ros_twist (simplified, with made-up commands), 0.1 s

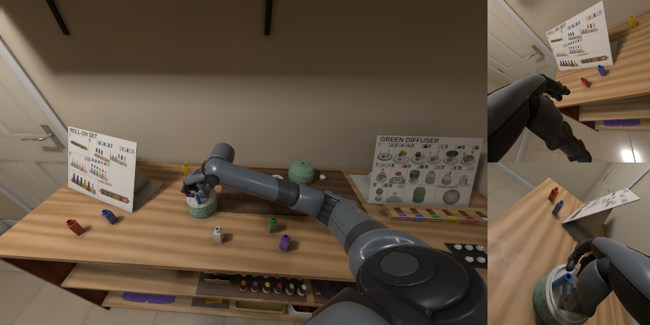R 584 -59 115, 0 2 -100, 65 76 1, 9, tips 17 28 108, 26 64 109, 6 44 78, -13 40 66. L 426 428 292, 0 1 -100, -100 0 0, 96, tips 17 13 122, 29 -106 123, 6 -107 125, -18 -107 121. Base. Head -25 38. Camera 127 -37 611, 71 -33 -62, -43 -90 0

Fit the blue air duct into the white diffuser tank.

right_twist: {linear: {x: 0.000, y: -0.001, z: 0.080}, angular: {x: 0.00, y: 0.00, z: 0.00}}
right_gripper: {position: 0.009}
right_thumb: {thumb_x: 0.000, thumb_y: 0.000, thumb_z: 0.000}
right_index: {index_x: 0.000, index_y: 0.000, index_z: 0.000}
right_middle: {middle_x: 0.000, middle_y: 0.000, middle_z: 0.000}
right_ring: {ring_x: 0.000, ring_y: 0.000, ring_z: 0.000}
left_twist: {linear: {x: 0.000, y: 0.000, z: 0.000}, angular: {x: 0.00, y: 0.00, z: 0.00}}
left_gripper: {position: 0.096}
left_thumb: {thumb_x: 0.000, thumb_y: 0.000, thumb_z: 0.000}
left_index: {index_x: 0.000, index_y: 0.000, index_z: 0.000}
left_middle: {middle_x: 0.000, middle_y: 0.000, middle_z: 0.000}
left_ring: {ring_x: 0.000, ring_y: 0.000, ring_z: 0.000}
cmd_vel: {linear: {x: 0.000, y: 0.000}, angular: {z: 0.00}}
head: {pan: 0.00, tilt: 0.00}
